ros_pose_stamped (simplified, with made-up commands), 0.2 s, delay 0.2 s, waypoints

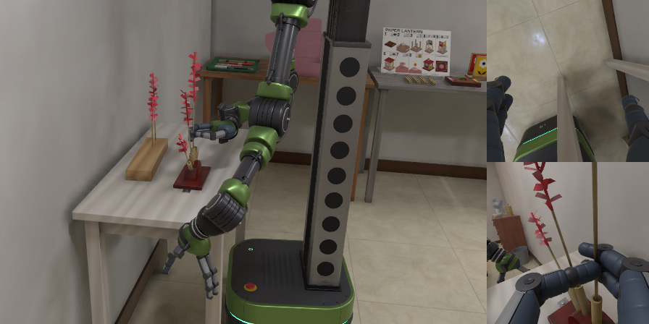R 342 246 873, 64 77 0, 77 -64 -1, 0, tips 0 23 122, 12 21 145, -12 22 146. L 324 621 613, 12 2 -99, 86 -51 9, 126, tips 0 75 145, 12 -74 147, -12 -74 147. Camera 199 1739 1381, 0 -93 -36, -100 -2 4
right_pose: {position: {x: 0.3424, y: 0.2464, z: 0.8729}, orientation: {x: -0.643, y: -0.296, z: -0.638, w: 0.302}}
right_gripper: {position: 0.0000}
right_thumb: {thumb_x: 0.0000, thumb_y: 0.0225, thumb_z: 0.1217}
right_index: {index_x: 0.0115, index_y: 0.0207, index_z: 0.1453}
right_middle: {middle_x: -0.0115, middle_y: 0.0216, middle_z: 0.1458}
left_pose: {position: {x: 0.3244, y: 0.6207, z: 0.6132}, orientation: {x: 0.866, y: 0.497, z: 0.055, w: 0.022}}
left_gripper: {position: 0.1261}
left_thumb: {thumb_x: 0.0000, thumb_y: 0.0752, thumb_z: 0.1454}
left_index: {index_x: 0.0115, index_y: -0.0741, index_z: 0.1465}
left_middle: {middle_x: -0.0115, middle_y: -0.0741, middle_z: 0.1465}

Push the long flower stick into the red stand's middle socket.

right_pose: {position: {x: 0.3423, y: 0.2456, z: 0.8695}, orientation: {x: -0.645, y: -0.296, z: -0.636, w: 0.302}}
right_gripper: {position: 0.0003}
right_thumb: {thumb_x: 0.0000, thumb_y: 0.0235, thumb_z: 0.1217}
right_index: {index_x: 0.0115, index_y: 0.0346, index_z: 0.1473}
right_middle: {middle_x: -0.0115, middle_y: 0.0356, middle_z: 0.1478}
left_pose: {position: {x: 0.3247, y: 0.6210, z: 0.6129}, orientation: {x: 0.867, y: 0.495, z: 0.055, w: 0.021}}
